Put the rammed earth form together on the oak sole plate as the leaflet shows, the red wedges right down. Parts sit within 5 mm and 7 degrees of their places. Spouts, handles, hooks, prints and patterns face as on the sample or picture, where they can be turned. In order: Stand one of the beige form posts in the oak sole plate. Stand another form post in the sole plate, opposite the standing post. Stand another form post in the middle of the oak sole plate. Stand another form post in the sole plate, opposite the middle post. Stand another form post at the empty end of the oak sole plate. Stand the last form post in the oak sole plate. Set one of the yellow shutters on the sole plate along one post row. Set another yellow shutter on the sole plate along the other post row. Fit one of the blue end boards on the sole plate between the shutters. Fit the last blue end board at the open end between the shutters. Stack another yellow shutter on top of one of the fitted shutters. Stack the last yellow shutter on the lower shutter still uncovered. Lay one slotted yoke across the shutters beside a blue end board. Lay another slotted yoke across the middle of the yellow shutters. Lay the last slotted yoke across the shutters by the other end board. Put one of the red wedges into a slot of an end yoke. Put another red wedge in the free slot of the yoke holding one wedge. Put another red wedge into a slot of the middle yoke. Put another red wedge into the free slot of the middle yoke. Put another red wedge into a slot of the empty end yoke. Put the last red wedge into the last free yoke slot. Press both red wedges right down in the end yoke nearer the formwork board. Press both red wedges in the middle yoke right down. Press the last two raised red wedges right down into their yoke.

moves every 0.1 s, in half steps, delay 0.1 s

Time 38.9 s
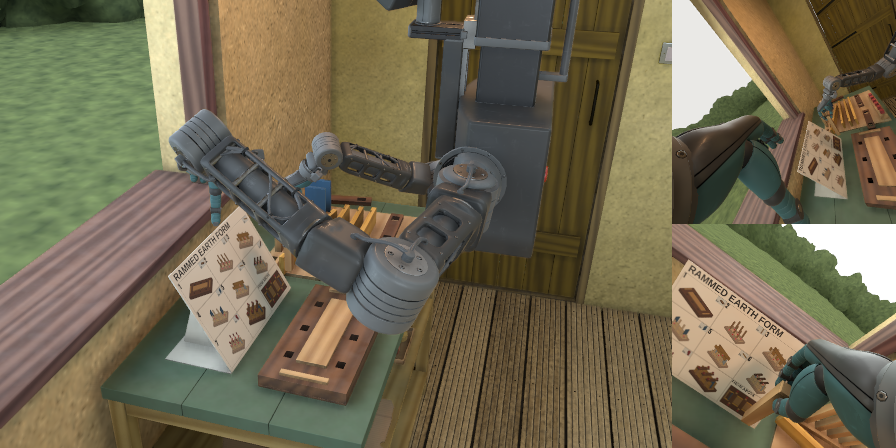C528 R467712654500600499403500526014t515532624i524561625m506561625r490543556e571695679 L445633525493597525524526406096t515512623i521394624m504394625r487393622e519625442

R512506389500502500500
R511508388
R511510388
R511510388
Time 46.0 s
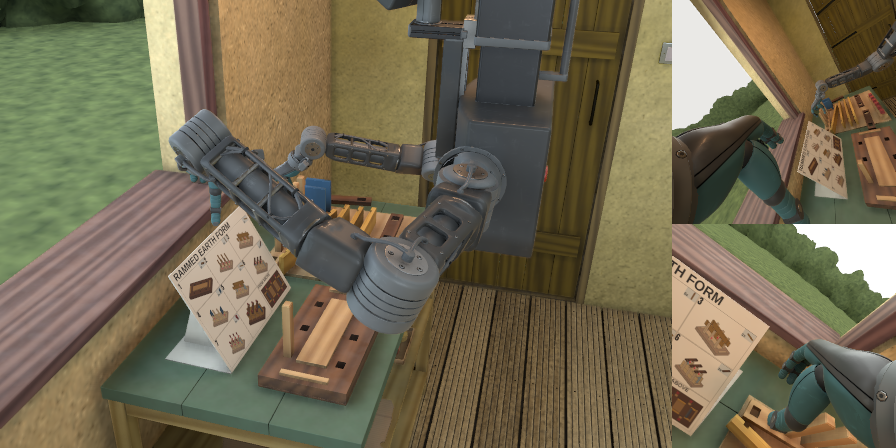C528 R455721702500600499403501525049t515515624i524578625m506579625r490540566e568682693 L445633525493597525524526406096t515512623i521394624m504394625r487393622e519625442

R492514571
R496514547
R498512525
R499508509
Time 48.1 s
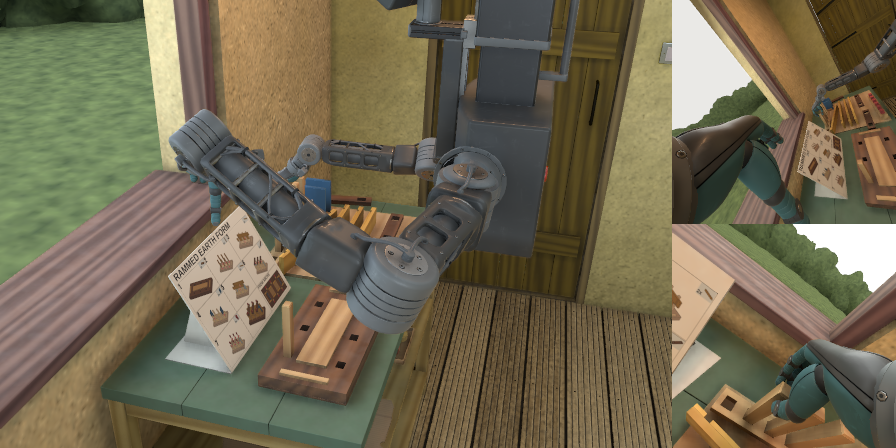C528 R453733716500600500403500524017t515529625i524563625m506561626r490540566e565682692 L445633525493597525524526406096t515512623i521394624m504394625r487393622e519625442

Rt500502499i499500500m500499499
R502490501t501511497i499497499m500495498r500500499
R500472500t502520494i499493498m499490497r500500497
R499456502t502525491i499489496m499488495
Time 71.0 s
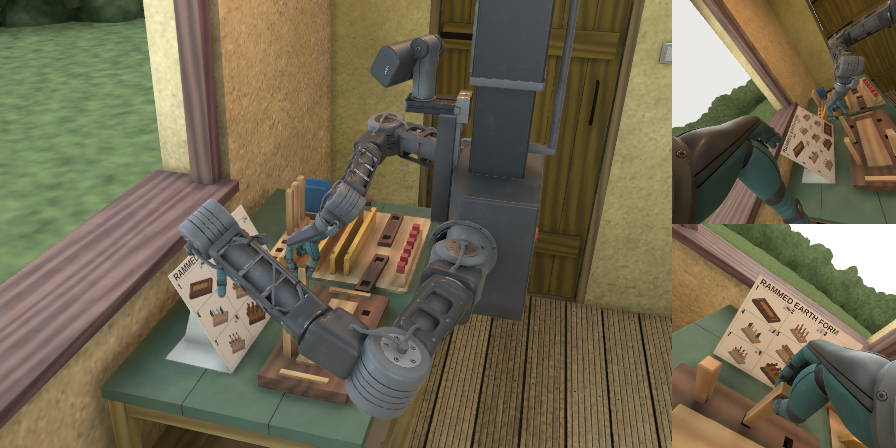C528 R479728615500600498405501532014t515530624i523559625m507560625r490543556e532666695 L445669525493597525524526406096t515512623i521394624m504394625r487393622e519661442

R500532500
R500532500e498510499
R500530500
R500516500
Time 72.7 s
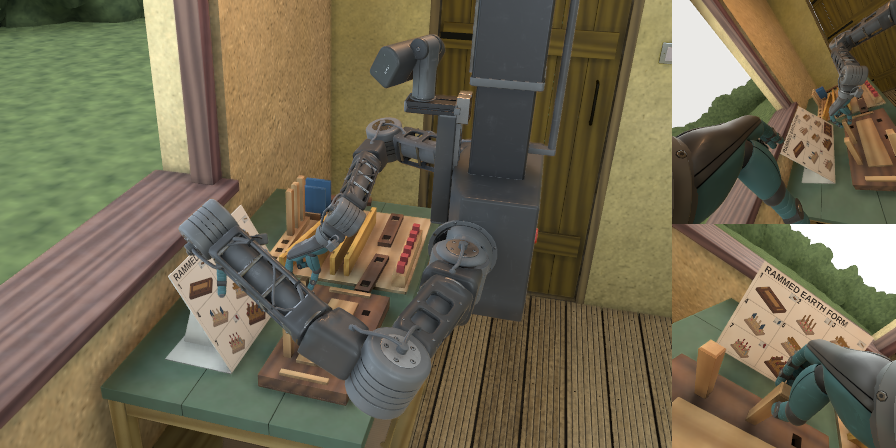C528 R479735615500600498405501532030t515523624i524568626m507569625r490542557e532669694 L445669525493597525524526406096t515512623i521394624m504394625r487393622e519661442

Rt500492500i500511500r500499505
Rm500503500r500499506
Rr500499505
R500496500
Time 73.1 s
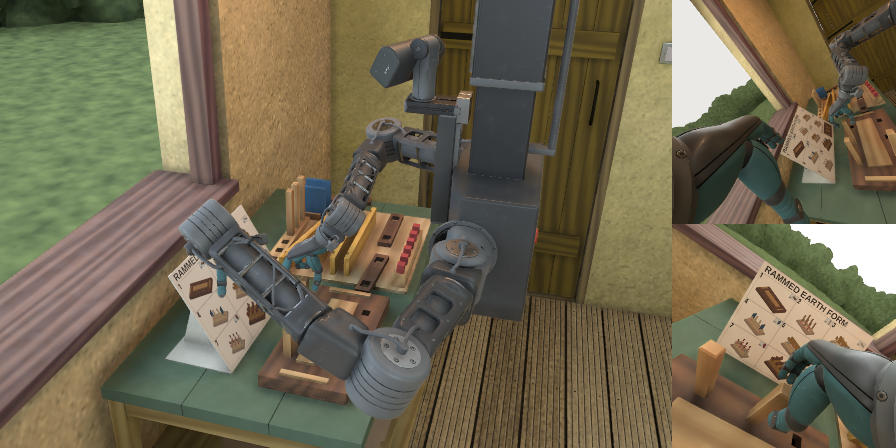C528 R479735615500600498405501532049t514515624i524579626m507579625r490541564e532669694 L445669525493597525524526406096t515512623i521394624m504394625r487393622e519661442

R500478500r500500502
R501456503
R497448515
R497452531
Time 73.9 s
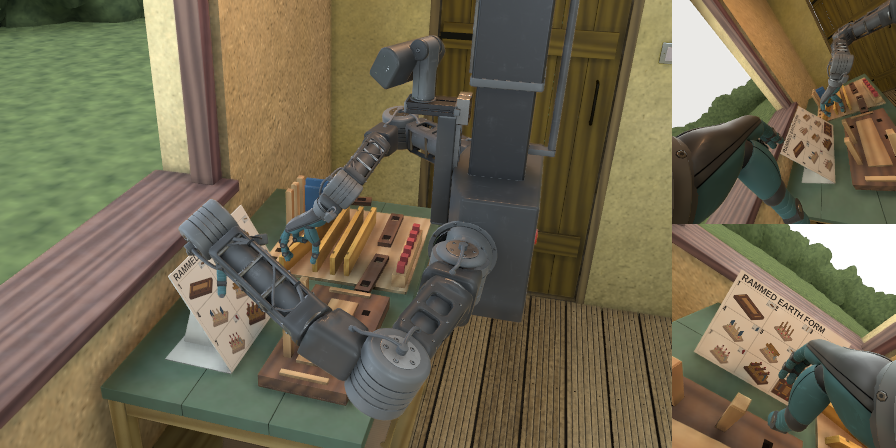C528 R477722633500600497405501532049t515515624i524579626m507579625r490541566e547662705 L445669525493596525524526407096t515512623i521394624m504394625r487393622e519661442

R487492608
R487494608502498501500
R487494608502498501500
R487496606
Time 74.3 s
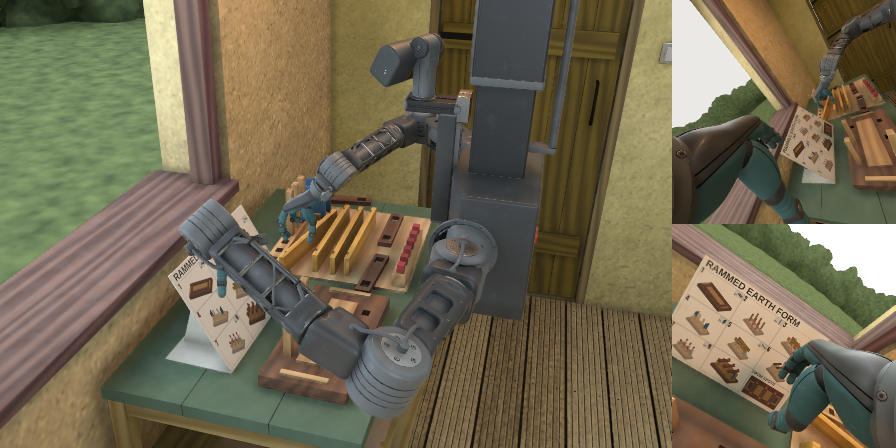C528 R473721655500600498405501530049t515515624i524579626m507579625r490541566e563663713 L445669525493597525524526406096t515512623i521394624m504394625r487393622e519661442

R487496606501498498500
R487496608
R487496608502498501500e545496508 Le500502500
R487500608502496501500
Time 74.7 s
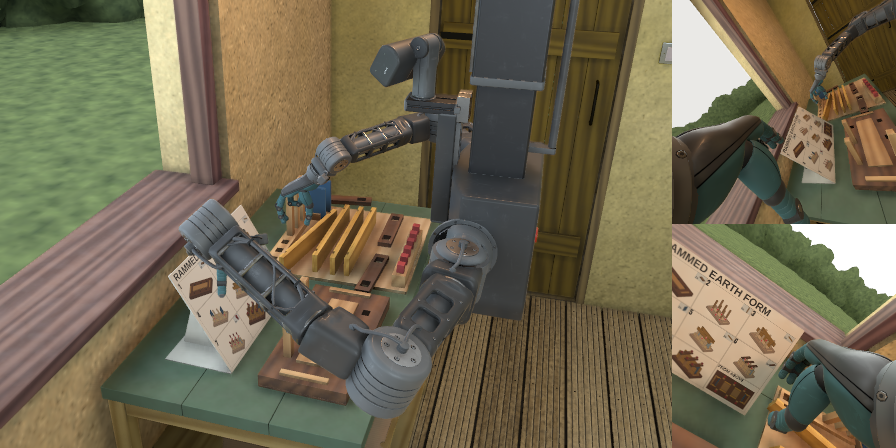C528 R470720678501600498404501529049t515515624i524579626m507579625r490541566e575663715 L445669525493596525524526407096t515512623i521394624m504394625r487393622e519661442

R485500607
R485500607
R487502606500498500500
R488504607
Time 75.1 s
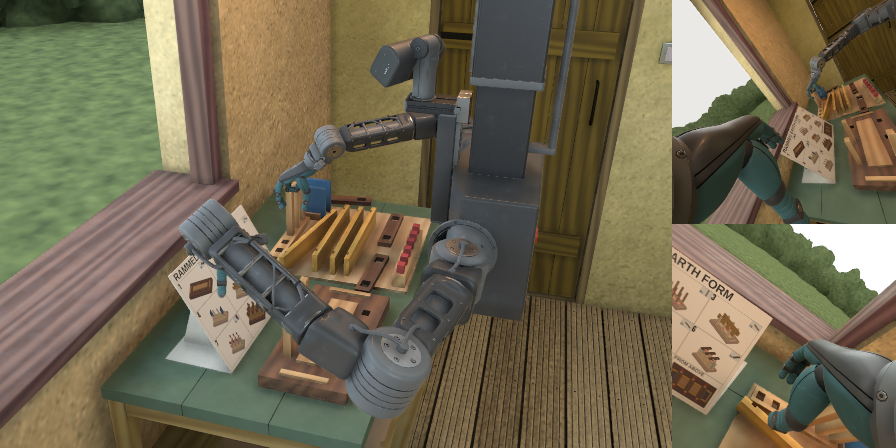C528 R466720704501600498404501526049t515515624i524579626m507579625r490541566e579664716 L445669525493597525524526406096t515512623i521394624m504394625r487393622e519661442

R488504607502498501500
R487504606502498501500
R487508606502498501500e482496498 Le500502500
R486510603
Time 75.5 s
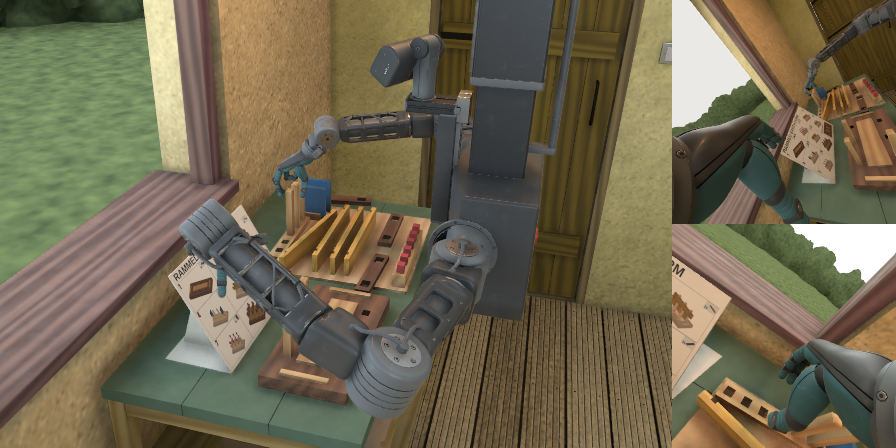C528 R463722726500600499403501525049t515515624i524579626m507579625r490541566e578664716 L445669525493597525524526406096t515512623i521394624m504394625r487393622e519661442

R489510595502498501500
R491514580
R494516558
R496514536
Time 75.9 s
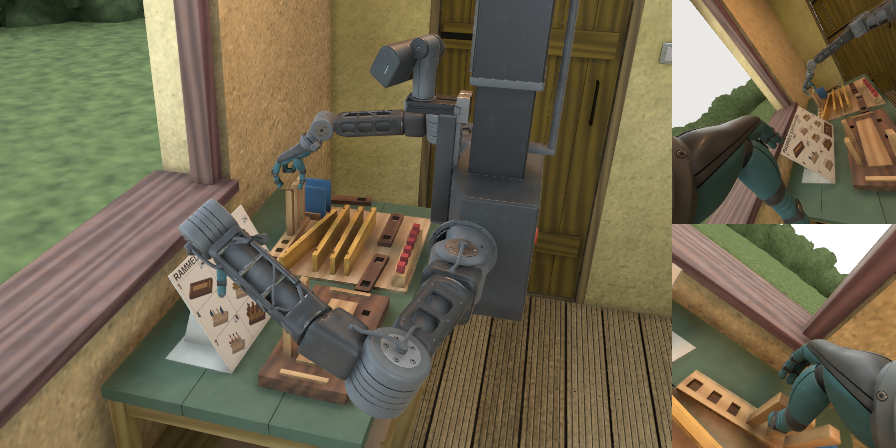C528 R461724740500600499403500524049t515515624i524579626m507579625r490541566e572665715 L445669525493597525524526406096t515512623i521394624m504394625r487393622e519661442

R496508517
hold
R500500500
hold
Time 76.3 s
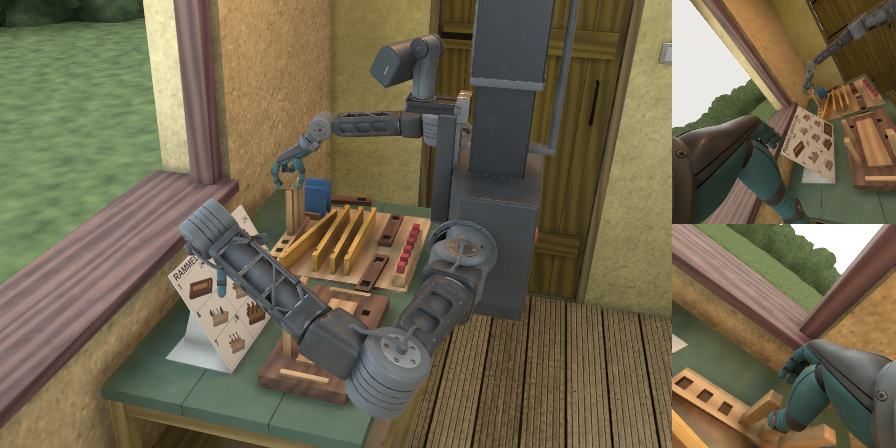C528 R461725743500600499403500524049t515515624i524579626m507579625r490541566e571666715 L445669525493597525524526406096t515512623i521394624m504394625r487393622e519661442

hold
hold
R500514500501500498500t500505500i500495500m500495500
R500526500
R501534498501502498500t500505500i500494500m500495500
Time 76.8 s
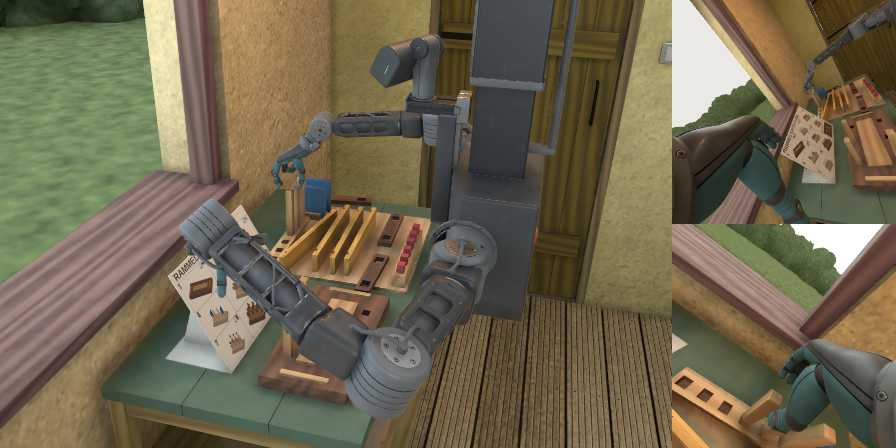C528 R461727743501600499403501524044t515517625i524576626m507576625r490541566e571666715 L445669525493597525524526406096t515512623i521394624m504394625r487393622e519661442

R500532500t500505500i500494500m500495500
R500528500i500494500m500495500
R500518500t500504500i500494500m500495500
R500508500t500505500i500494500m500495500
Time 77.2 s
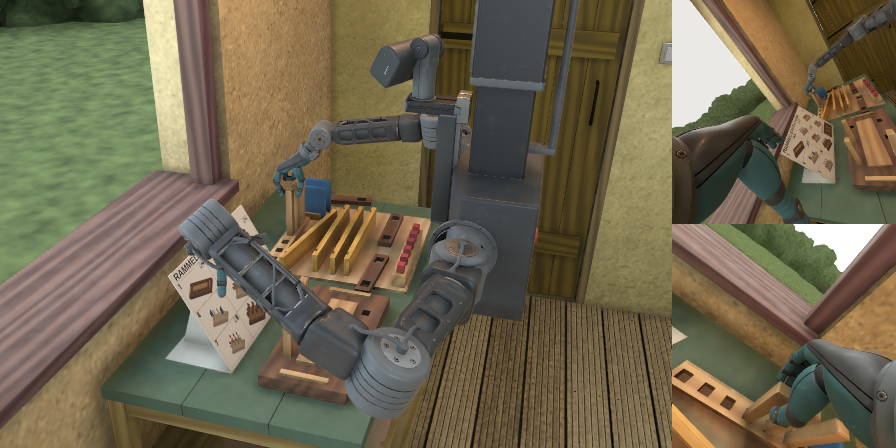C528 R461733743501600500403501525032t515522625i524569626m506570625r490541566e570668714 L445669525493597525524526406096t515512623i521394624m504394625r487393622e519661442

R500504500t500505500i500494500m500495500
Rt500505500i500494500m500495500
Rt500505500i500494500m500495500
Rt500505500i500493500m500495500
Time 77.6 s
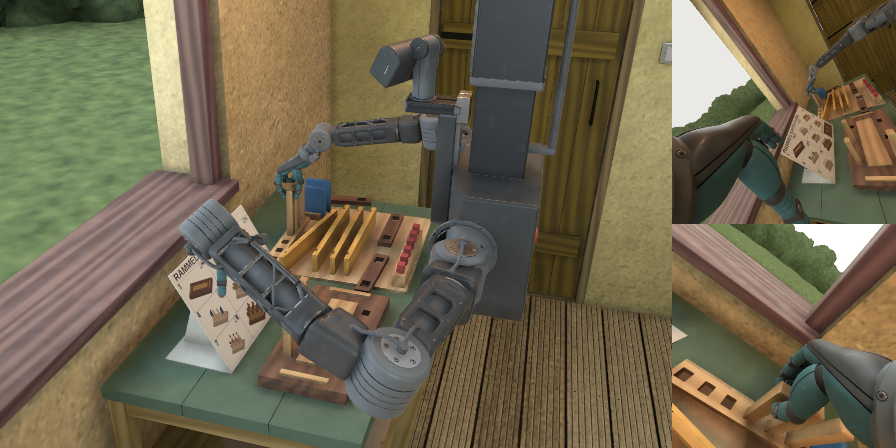C528 R461734743501600500403501525018t515528625i524561626m506562625r490541566e570668714 L445669525493597525524526406096t515512623i521394624m504394625r487393622e519661442

Rt500500499i500498499m500495500
Rt501506498i499496498m500499499
R500488500t502516495i498493497m499496497r500500498
R500466500t503525492i498489496m499493496r500500497
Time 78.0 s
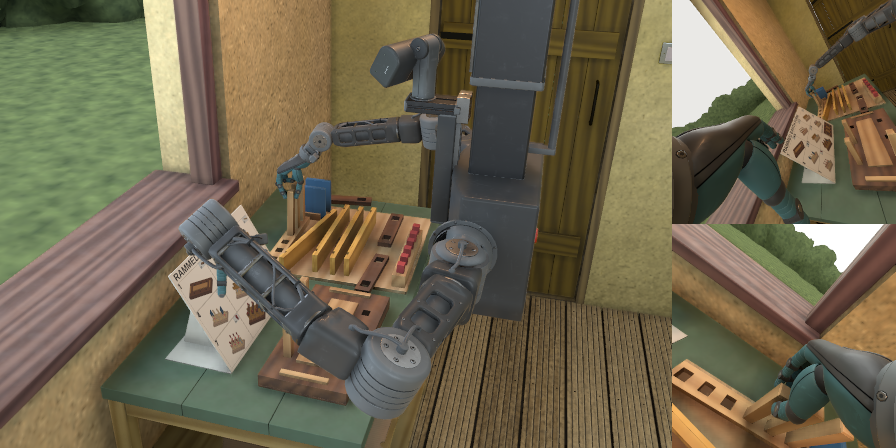C528 R461733742501600500403501525016t515529624i524559625m506561625r490541566e570668714 L445669525493597525524526406096t515512623i521394624m504394625r487393622e519661442

R500446500t503525492i498488496m499491496r500500497
R501438498r500500497e506478502 Le502500501
R506438483498494499500t502523492i498487495r500500497e515478503
R516442453498488499500m500490496r500500497e530484505
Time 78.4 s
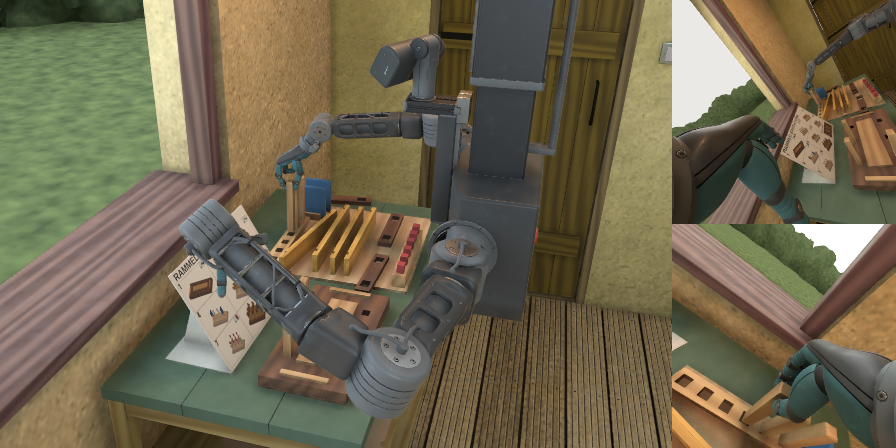C528 R461723742501600500403501525014t515531624i524560626m506561625r490541562e572664715 L445669525493597525524526406096t515512623i521394624m504394625r487393622e519661442

R524452425500474500500r500500497e542488505
R531466408500456500500
R534476403500444500500t503523492r500501497
R533484405498436499500
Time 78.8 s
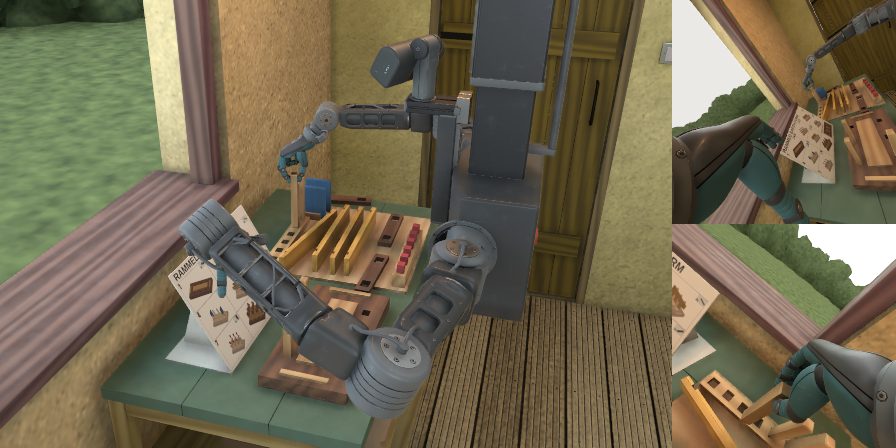C528 R468713723501600500400501495014t514531624i525559625m507561625r490541558e581663716 L445669525493597525524526406096t515512623i521394624m504394625r487393622e519661442

R532490406498432499500
R531494408498432499500r500501499
R531496408498432499500
R531500408498432499500
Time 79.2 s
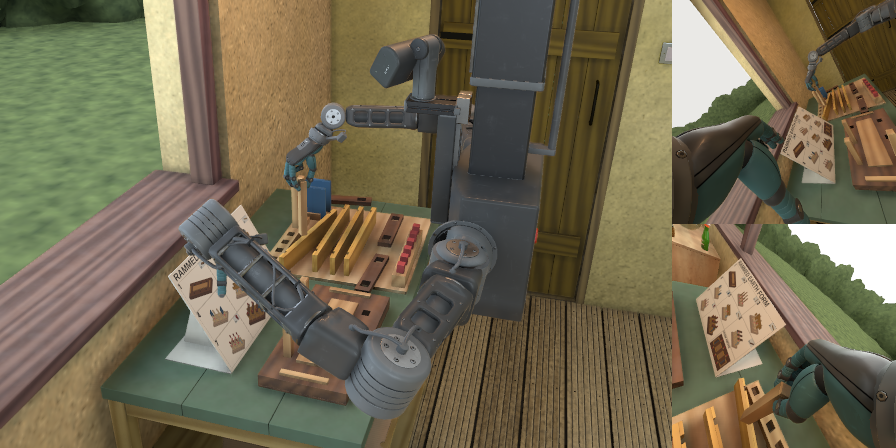C528 R475711704501600501414502449014t514531624i525559625m507561625r490542556e583664716 L445669525493597525524526406096t515512623i521394624m504394625r487393622e519661442

R532502406498430499500
R532500406497430501500e482498498
R529502407498432499500e476496496
R529504407498432499500e466500497
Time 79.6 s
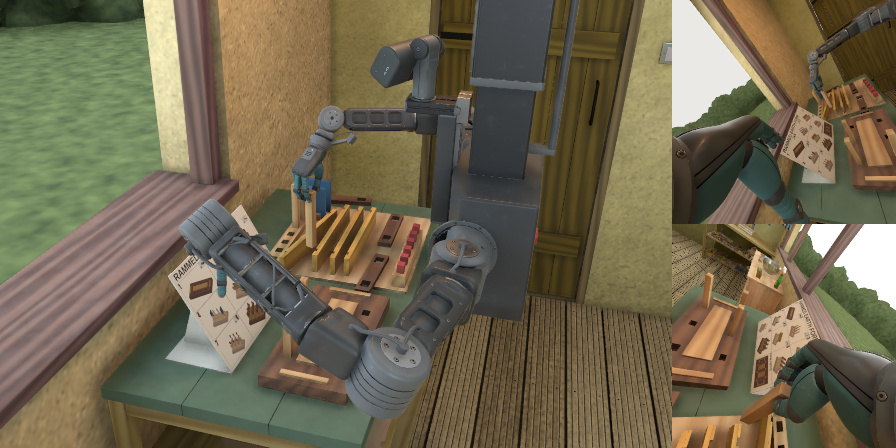C528 R482711685501600501449501414014t514531624i525559625m507561625r490542556e580663716 L445669525493597525524526406096t515512623i521394624m504394625r487393622e519661442

R531506408498432499500e463502495
R532504406498432499500t504523492r500501500e458500495
R532506406500432500500e451502492
R531508408500434500500e445502489
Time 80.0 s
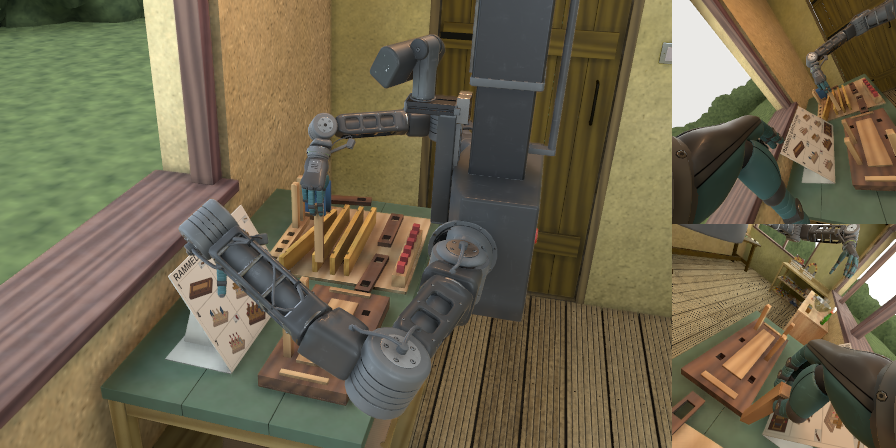C528 R489712665501600501497501400014t515530624i525559625m507561625r490543556e571664715 L445669525493597525524526406096t515512623i521394624m504394625r487393622e519661442

R531508408498434499500e439500484
R531508408498432499500
R531508408498432499500
R531510408500434500500
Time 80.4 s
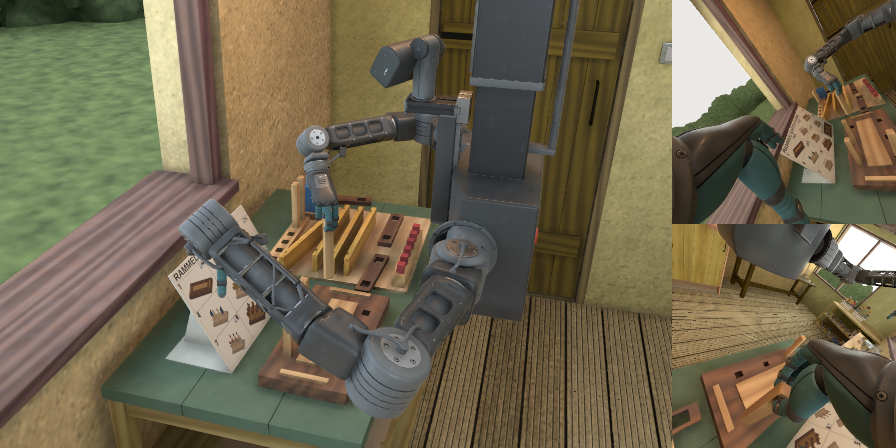C528 R495714648501600500540500408014t515530624i525559625m506561625r490543556e558665711 L445669525493597525524526406096t515512623i521394624m504394625r487393622e519661442

R531512408499434502500e424504467
R531514408497434501500e420500458
R532514406498434499500
R534516403500436500500
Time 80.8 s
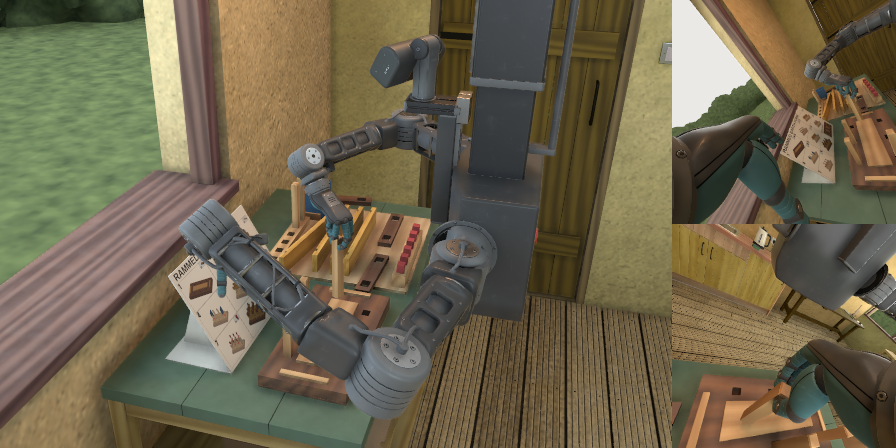C528 R502716629500600500578500438014t515530624i525559625m506561625r490543556e541665702 L445669525493597525524526406096t515512623i521394624m504394625r487393622e519661442

R533520405500446500500
R531520411498462499500e435510442
R525520428498478499500e452504452
R518518450499490502500e470506466
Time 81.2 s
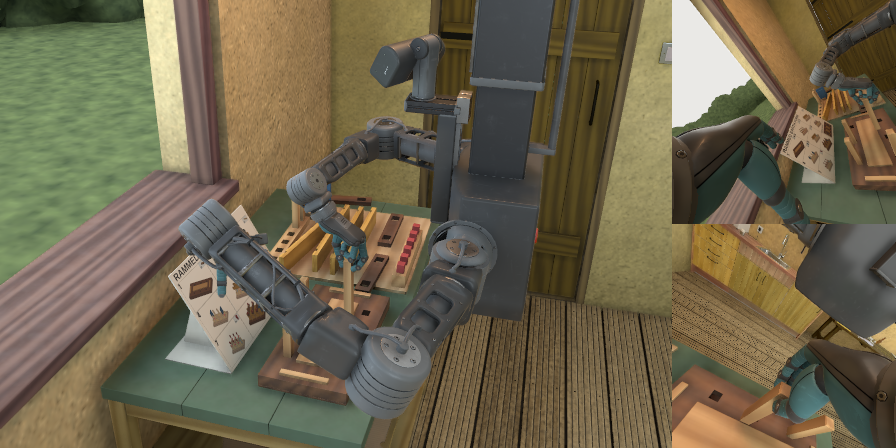C528 R510721608501600500595499470014t515530624i525559625m506561625r490543556e527667690 L445669525493597525524526406096t515512623i521394624m504394625r487393622e519661442

R510512473
R504506491
Rt505523492i496487495m499490495
hold
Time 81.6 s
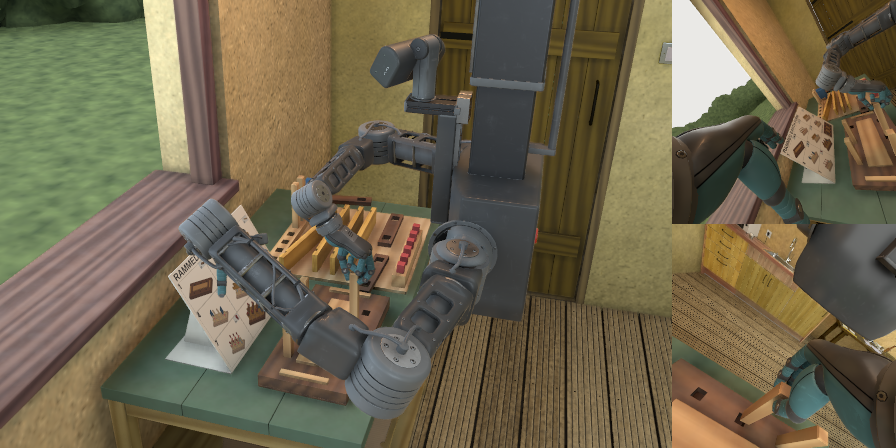C528 R511723605500600499596500472014t515530624i524559626m506561625r490543556e526668688 L445669525493597525524526406096t515512623i521394624m504394625r487393622e519661442

hold
hold
hold
hold
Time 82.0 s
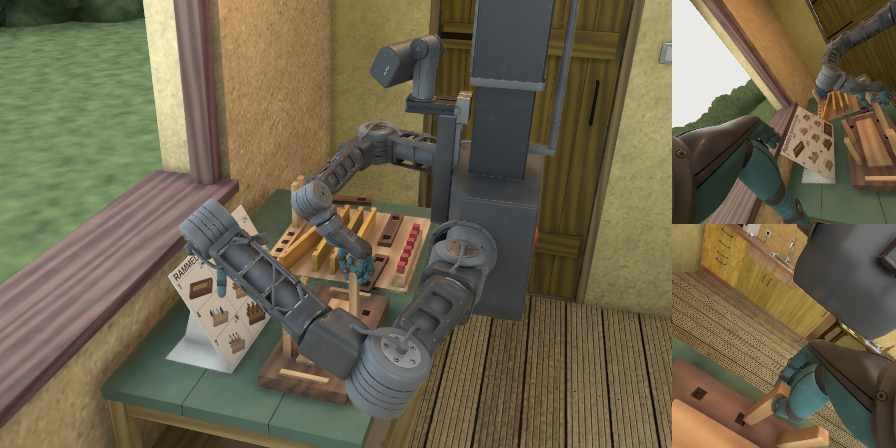C528 R511723605500600499596500471014t516530624i523559626m506560624r490543556e526668688 L445669525493597525524526406096t515512623i521394624m504394625r487393622e519661442

R502512501504500500500
R504524505509500501500t502523492
R504528505
R502526501
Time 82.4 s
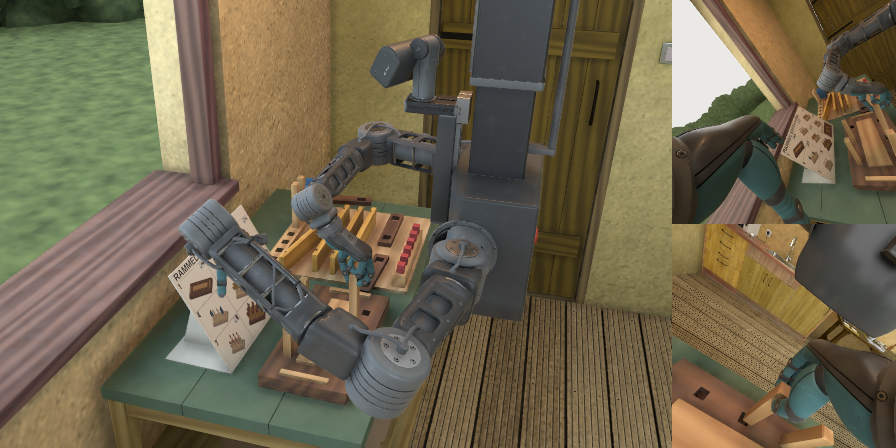C528 R512727606499600503596501471014t515530624i523559626m506560624r490543556e525670687 L445669525493597525524526406096t515512623i521394624m504394625r487393622e519661442

R500528500
R500532500
R500532500
R500528500
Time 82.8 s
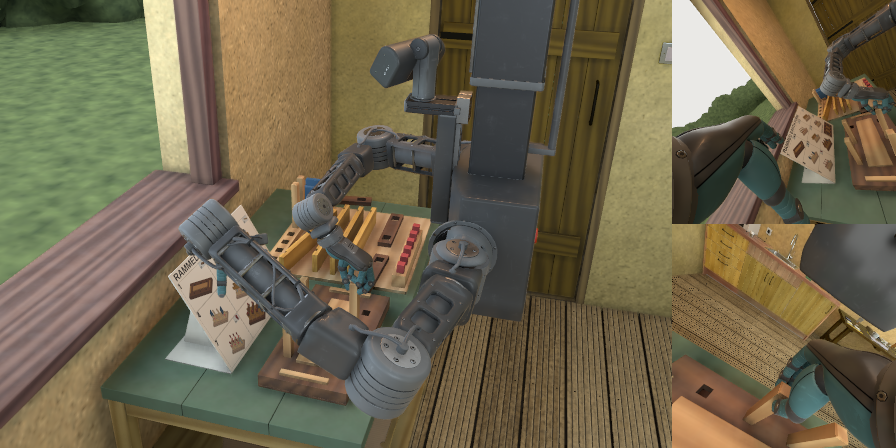C528 R512733606499600503596501471014t515530624i523559626m506560624r490543556e525673687 L445669525493597525524526406096t515512623i521394624m504394625r487393622e519661442

R500516500
hold
hold
Rt501523492m500492497
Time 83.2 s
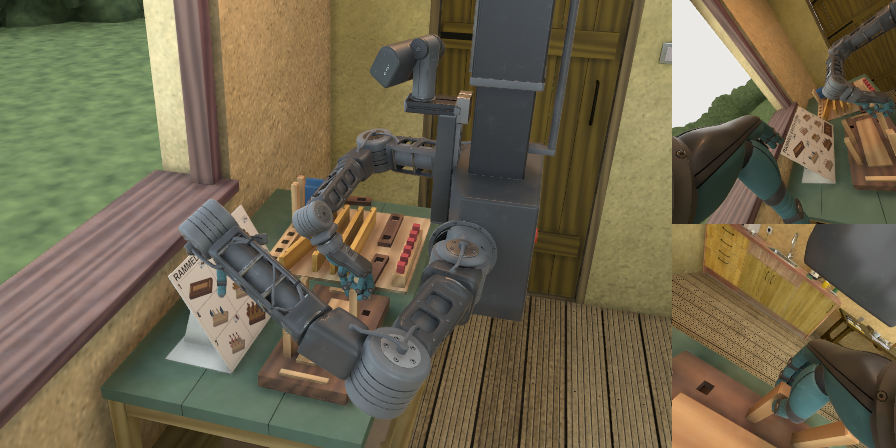C528 R512735606499600503596501471014t515530624i523559626m506560624r490543556e525674686 L445669525493597525524526406096t515512623i521394624m504394625r487393622e519661442

hold
hold
Rt501512497i500493498m500495498
Rt501500500i500500501m500499500
R500502500t500498500i500502500m500502500
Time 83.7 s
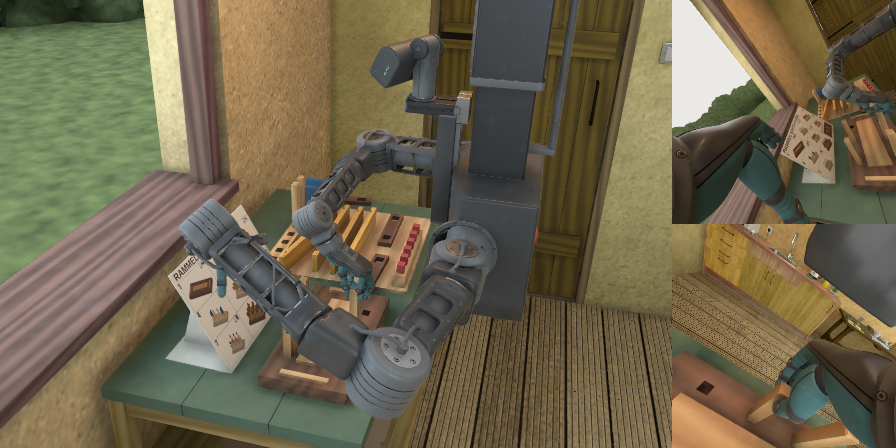C528 R512735606499600503596501471016t515529625i523560626m506561625r490543556e525674687 L445669525493597525524526406096t515512623i521394624m504394625r487393622e519661442

Rt500496500i499504500m500504500e498494499
Rt500491500i500513499m500511500r500499502
Rt500485499i500518499m500516500r500498506
Rt500490499i501513499r500497507
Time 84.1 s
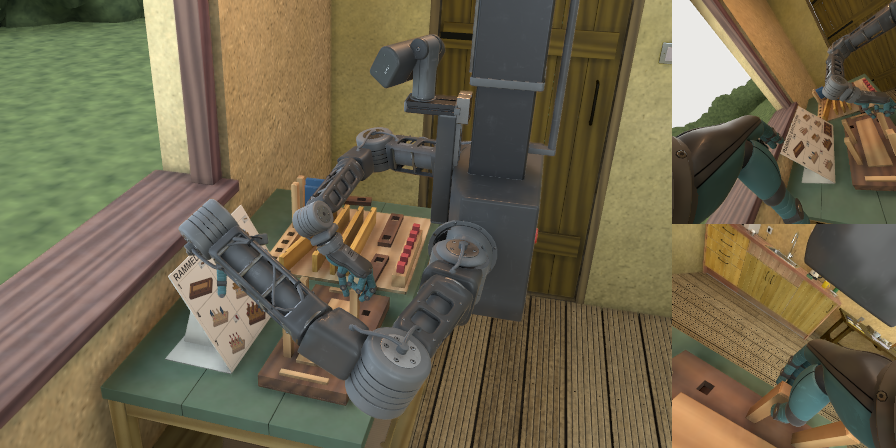C528 R512735606499600503596501471043t515517624i523576625m506575625r490542560e525673686 L445669525493597525524526406096t515512623i521394624m504394625r487393622e519661442

Rt500495500r500498506
Rr500499504
hold
R500486500
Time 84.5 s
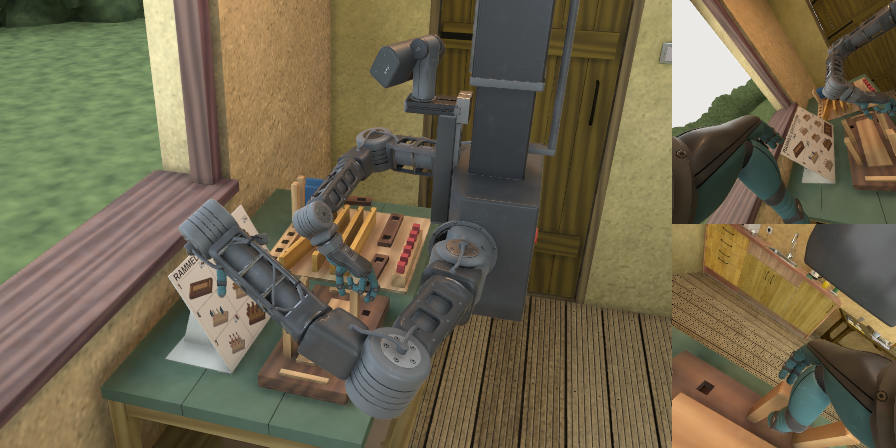C528 R512735606499600503596501471049t515515624i524578625m506578625r490540565e525673686 L445669525493597525524526406096t515512623i521394624m504394625r487393622e519661442

R500462500r500500501
R497448508
R493448522500502500500
R485456550502510501500e529474533
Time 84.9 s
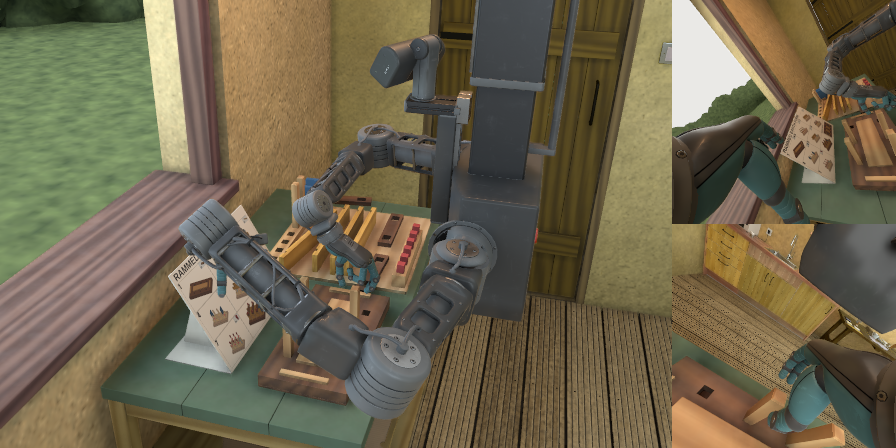C528 R511726608499600503596502471049t515515624i524579625m506578625r490540566e526670688 L445669525493597525524526406096t515512623i521394624m504394625r487393622e519661442

R476464577500522500500e550476551
R471472600500536500500e570482564
R470480605501550498500e583488568
R470484602503560499500
